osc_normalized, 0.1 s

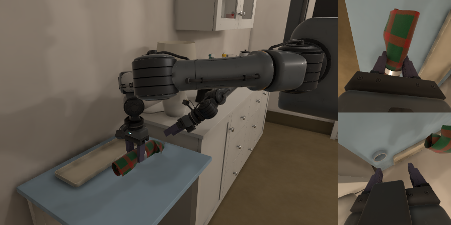R 531 79 108, 70 38 -61, -18 91 37, 73. L 500 343 121, 0 0 -100, 100 3 0, 42. Base. Camera -55 884 603, 55 -75 -37, -80 -60 1

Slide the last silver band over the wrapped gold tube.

[0.092, -0.027, -0.023, -0.147, -0.067, 0.058, -0.55, 0.000, 0.000, 0.000, 0.000, 0.000, 0.000, 0.22, 0.000, 0.000, 0.000]
